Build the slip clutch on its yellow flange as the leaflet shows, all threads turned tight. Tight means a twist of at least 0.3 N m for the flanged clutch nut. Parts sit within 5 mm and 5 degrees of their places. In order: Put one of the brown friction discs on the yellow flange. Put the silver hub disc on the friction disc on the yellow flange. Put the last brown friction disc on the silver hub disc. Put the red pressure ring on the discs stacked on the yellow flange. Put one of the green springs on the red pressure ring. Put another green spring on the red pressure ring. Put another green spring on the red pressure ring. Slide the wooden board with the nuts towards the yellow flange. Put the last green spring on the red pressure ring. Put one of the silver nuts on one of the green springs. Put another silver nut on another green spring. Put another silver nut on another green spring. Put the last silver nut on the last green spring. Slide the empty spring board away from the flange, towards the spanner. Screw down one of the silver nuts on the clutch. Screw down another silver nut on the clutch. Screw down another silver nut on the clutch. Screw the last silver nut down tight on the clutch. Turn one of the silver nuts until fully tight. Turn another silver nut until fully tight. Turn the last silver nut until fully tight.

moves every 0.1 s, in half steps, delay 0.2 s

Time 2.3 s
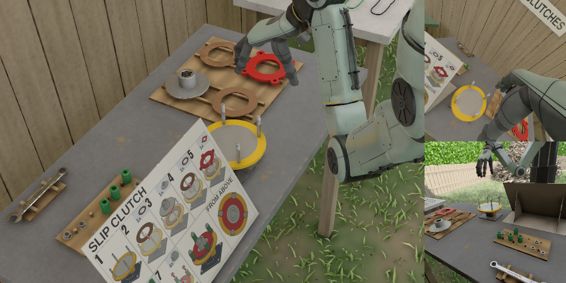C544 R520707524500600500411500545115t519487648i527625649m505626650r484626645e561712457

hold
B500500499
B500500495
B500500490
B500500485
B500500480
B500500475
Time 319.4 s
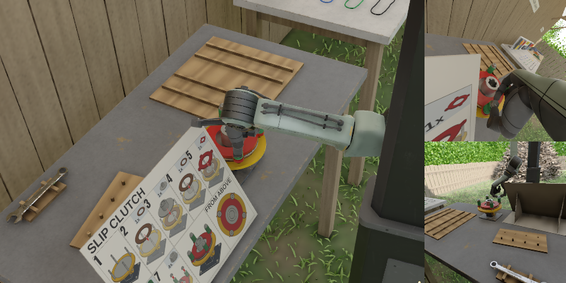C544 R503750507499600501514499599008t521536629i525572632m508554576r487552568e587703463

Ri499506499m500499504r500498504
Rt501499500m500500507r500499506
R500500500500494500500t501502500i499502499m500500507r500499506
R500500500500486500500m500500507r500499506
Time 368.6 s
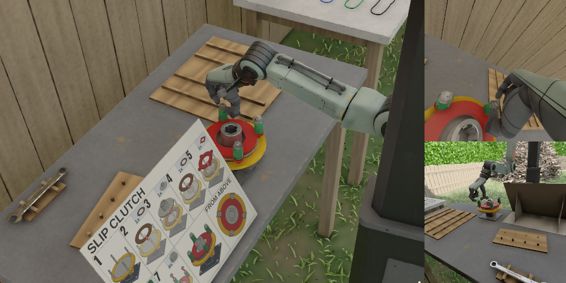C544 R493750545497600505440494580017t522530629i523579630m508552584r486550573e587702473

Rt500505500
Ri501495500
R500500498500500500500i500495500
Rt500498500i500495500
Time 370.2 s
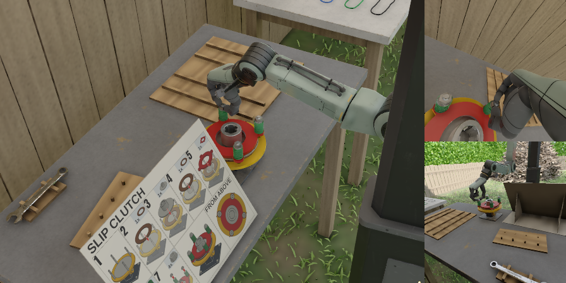C544 R493750545496600505450494587005t519537629i525570630m508552580r487549572e587702473

R502504500500532500500
R502504502500534500500
R504504502500534498500t511526484m500501499r499502499
R504504502500534498500
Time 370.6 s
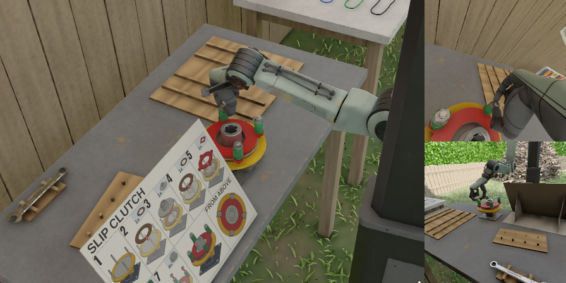C544 R493750545498600506472494596005t515538629i525570631m508553577r487550569e583701474

R504504500500532500500
R506504499500524500500t513526483i504477485
R506504499500514500500
hold
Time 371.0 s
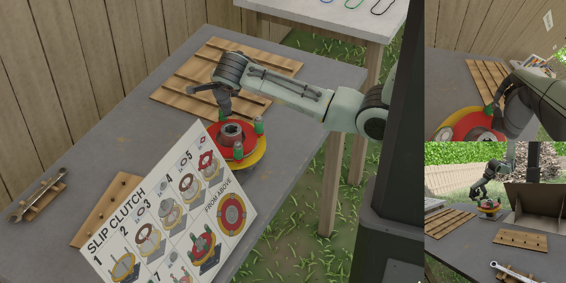C544 R493750545499600506495494600005t513538629i525570630m508554576r486552568e578700475

Rt516526483
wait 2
R508504501500496500500t509515493i501488494
R508504501500488500500t499500500i500499500
R508504501500486498500t500499500i500501500
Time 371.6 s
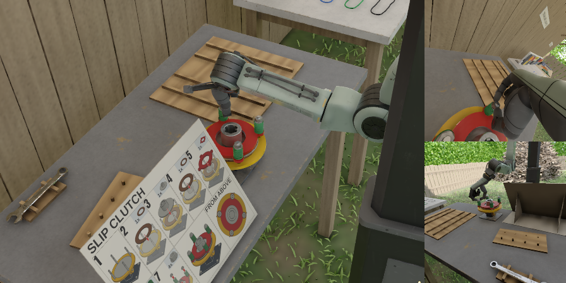C544 R492750545499600506498494600005t513538629i525570631m508554576r486552568e576699475

R508504501500486498500
R504502500500486500500t499498500i500502500
R500502500500490502500
Rt500494500i500506500m500500501r500500501
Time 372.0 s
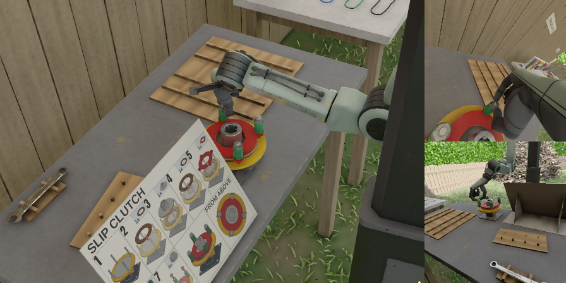C544 R493750545500600506487494599006t513538629i525571631m508554576r486552568e579700474

R500502500500498500500t505491501i499508500m500499506r500498505
Rt508494500i498507500m500498509r501497508
Rt507500500m500498509r501497508
R500494500t505503499m500500507r500499506
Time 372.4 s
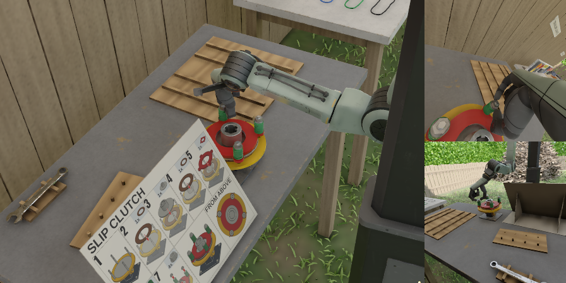C544 R493750545499600506482494598014t514532629i525576631m508554578r486551569e581701474

R500476500m500500505r500500504
R500458500500498500500i500499500r500500503
R506460497500486500500t501501500
R511474493500472500500
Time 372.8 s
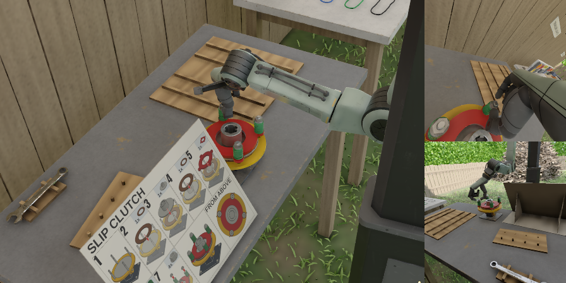C544 R493748545499600506482494598015t522532629i523580631m508552588r486549578e581701474

R517490488500460500500t500501500
R521500488500450500500
R523504488500444500500
R521504486500444500500
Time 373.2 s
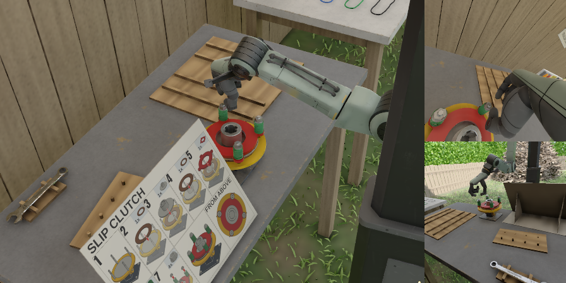C544 R495742543498600506463494593013t522533629i523579631m508552589r487548580e586702473

R521504486500444500500
R521504488498446502500
R521504488498446500500
R521502488500444500500
